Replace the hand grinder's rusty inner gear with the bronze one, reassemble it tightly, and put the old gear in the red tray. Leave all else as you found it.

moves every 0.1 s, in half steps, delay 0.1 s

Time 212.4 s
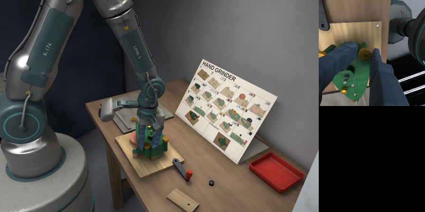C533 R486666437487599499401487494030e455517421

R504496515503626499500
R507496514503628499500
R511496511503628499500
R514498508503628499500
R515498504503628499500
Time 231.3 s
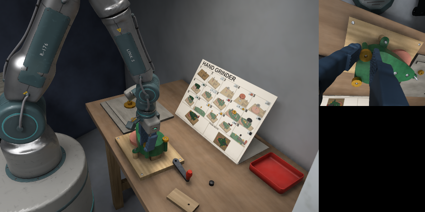C533 R488665440492599511441486580023e454516418

R491498490498372499500
R494498489500374500500
R497498488500374500500
R499500487498374499500
R503498488498372499500
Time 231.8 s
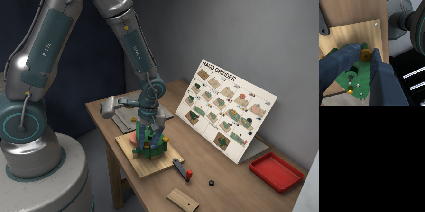C533 R487665437486599498402486484023e455517421

R505498489498372499500
R507498490498374499500
R509498493498374499500
R511498496498374499500
R512498498499374497500
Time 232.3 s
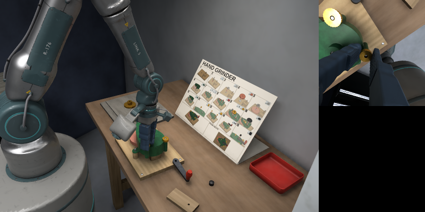C533 R489665434495599487471486405023e453517423

R511498500499374497500
R509498504499378497500
R506494502498418499500
R500490500498464499500
R498490499
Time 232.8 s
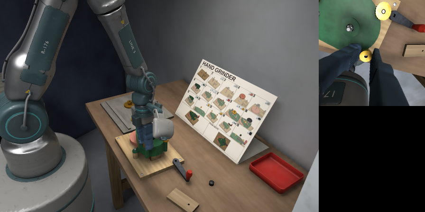C533 R492665435508599488557486419023e450515424

hold
hold
hold
R498484499
R496468505501508498500
R491446531503544499500
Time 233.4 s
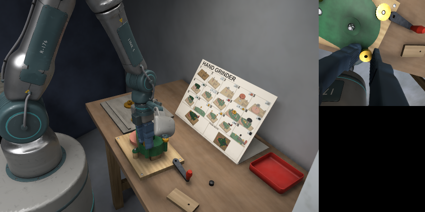C533 R492663435508599488557486419023e449514423

R485438561502586501500
R480454594501612503500
R475482613501618503500
R476504622501618503500
R475510624504618502500
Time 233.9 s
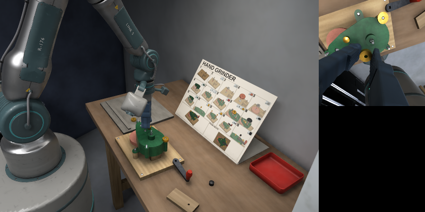C533 R488653454499599485482485403023e443513427

R474514622504620502500
R474516622504620502500
R476522622504620502500
R479528620506620501500
R480544613506620501500
